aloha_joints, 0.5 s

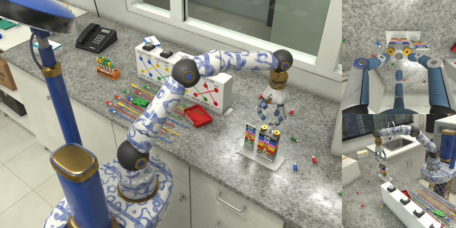R joints 16 37 -31 64 18 83 -102, 515 -300 1114, 1 -1 -100, 52 85 0, 46, tips 0 -31 147, 27 15 146, -27 15 146. Torso joints 554. Base. Camera -529 -692 2036, 58 50 -64, 62 -78 -5
[0.283, 0.638, -0.540, 1.119, 0.314, 1.453, -1.787, 0.32, 0.000, -0.031, 0.147, 0.027, 0.015, 0.146, -0.027, 0.015, 0.146, 0.554, 0.000, 0.000, 0.000]

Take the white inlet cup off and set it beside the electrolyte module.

[0.274, 0.638, -0.529, 1.234, 0.313, 1.340, -1.805, 0.33, 0.000, -0.031, 0.146, 0.027, 0.016, 0.146, -0.027, 0.016, 0.146, 0.554, 0.000, 0.000, 0.000]
